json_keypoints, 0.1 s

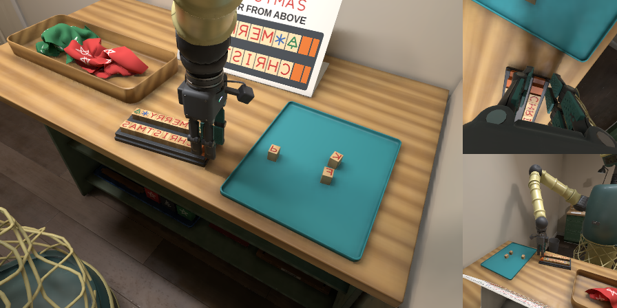R 617 -172 54, -1 0 -100, -81 -59 0, 35. Base. Camera 395 -594 523, 38 57 -73, 84 -54 1
{"arm": {"points": [618.0, -171.9, 174.2, 639.2, -155.7, 54.1, 595.3, -188.0, 54.3]}, "base": [0.0, 0.0, 0.000]}

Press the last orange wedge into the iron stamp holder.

{"arm": {"points": [614.8, -170.0, 214.6, 652.8, -142.4, 94.5, 576.7, -198.5, 94.7]}, "base": [0.1, 0.0, 0.000]}
